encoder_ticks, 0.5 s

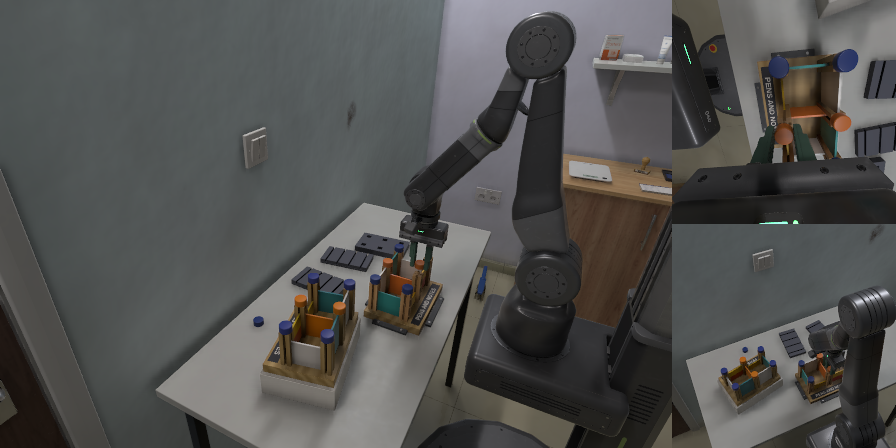R joints 1 21 121 0 38 -90, 346 -73 143, 0 0 -100, 100 -1 0, 26. Torso joints 463. Base. Camera 121 838 747, 41 -78 -47, -89 -46 1
2063,2287,3430,2043,2478,1019,26,463,0,0,2048

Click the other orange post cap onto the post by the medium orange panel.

2066,2295,3430,2043,2468,1016,1,463,0,0,2048
